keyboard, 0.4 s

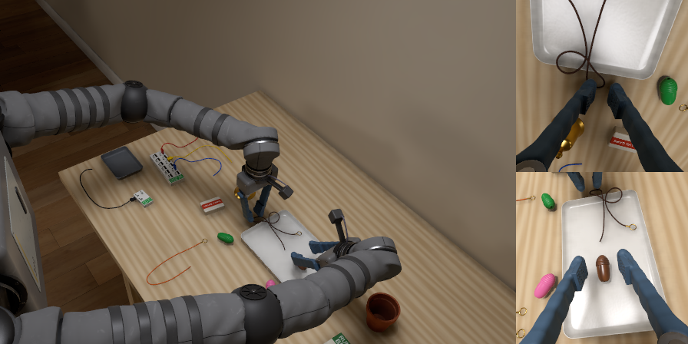R 165 963 707, -44 70 56, 79 0 61, 42. L 38 993 856, -2 100 3, -79 0 -62, 17. Camera 1830, 3 70 71, 100 -5 0

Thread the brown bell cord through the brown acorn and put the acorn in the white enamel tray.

L> f1 i2 j2 x3
